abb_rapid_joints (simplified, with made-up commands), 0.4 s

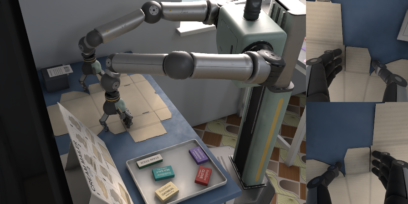R joints 100 1 -145 36 -63 50 -64, 709 -201 819, -5 -2 -100, -96 -26 5, 72, tips 0 -46 145, 23 44 146, 0 44 146, -23 44 146. L joints 104 11 -122 68 -69 27 -17, 625 106 819, -5 -2 -100, 96 26 -6, 72, tips 0 45 145, 23 -44 147, 0 -44 147, -23 -44 147. Torso joints 626. Base. Camera 670 1206 1820, -14 -77 -62, -99 17 1
T_ROB_R: MoveAbsJ [100.1,1.3,-145.1,36.3,-63.3,49.9,-64.3], v10, fine, tool0;
T_ROB_R: g_MoveTo 71.9;
T_ROB_R: Set_thumb [0.0,-45.7,144.9];
T_ROB_R: Set_index [23.0,43.9,146.4];
T_ROB_R: Set_middle [0.0,43.9,146.4];
T_ROB_R: Set_ring [-23.0,43.9,146.4];
T_ROB_L: MoveAbsJ [104.2,10.8,-121.7,68.0,-68.7,26.6,-17.5], v10, fine, tool0;
T_ROB_L: g_MoveTo 71.6;
T_ROB_L: Set_thumb [0.0,45.5,144.8];
T_ROB_L: Set_index [23.0,-43.8,146.6];
T_ROB_L: Set_middle [0.0,-43.8,146.7];
T_ROB_L: Set_ring [-23.0,-43.8,146.7];
Set_torso [626.1];
Set_base [0.0,0.0,0.0];

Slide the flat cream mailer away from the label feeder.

T_ROB_R: MoveAbsJ [99.8,1.2,-145.3,36.1,-63.2,50.1,-64.3], v10, fine, tool0;
T_ROB_R: g_MoveTo 72.6;
T_ROB_R: Set_thumb [0.0,-46.3,145.3];
T_ROB_R: Set_index [23.0,44.7,146.4];
T_ROB_R: Set_middle [0.0,44.7,146.4];
T_ROB_R: Set_ring [-23.0,44.7,146.4];
T_ROB_L: MoveAbsJ [103.9,10.6,-121.9,67.6,-68.5,26.6,-17.7], v10, fine, tool0;
T_ROB_L: g_MoveTo 72.3;
T_ROB_L: Set_thumb [0.0,46.5,145.0];
T_ROB_L: Set_index [23.0,-44.6,146.7];
T_ROB_L: Set_middle [0.0,-44.6,146.7];
T_ROB_L: Set_ring [-23.0,-44.6,146.7];
